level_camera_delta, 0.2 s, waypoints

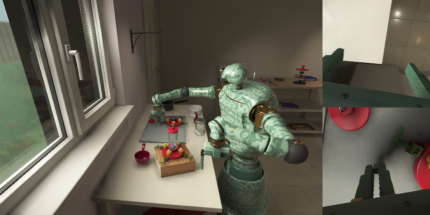R -49 684 1387, -1 100 1, 90 0 45, 10. L 234 592 694, -4 99 -12, 97 0 -26, 110. Base. Camera 1525, -1 37 93, 100 4 0

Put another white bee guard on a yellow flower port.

R512468498500501500496 L500500500 B500500500
